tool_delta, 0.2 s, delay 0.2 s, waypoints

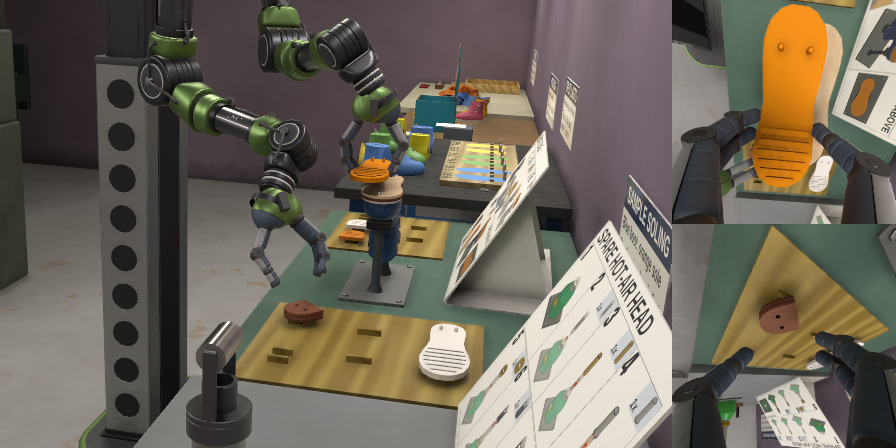R -45 454 1303, 36 83 -44, 87 -12 49, 68, tips 0 -43 145, 12 42 147, -12 42 147. L 84 306 1512, -1 100 1, 98 1 -18, 56, tips 0 38 145, 12 -32 147, -12 -37 146. Base. Camera 1305, 1 27 96, 100 -5 0

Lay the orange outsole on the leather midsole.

R501500500500500500499t500500500i500499500m500501500 L501514504500500499485t500494500i500506499m500505500 B500500500
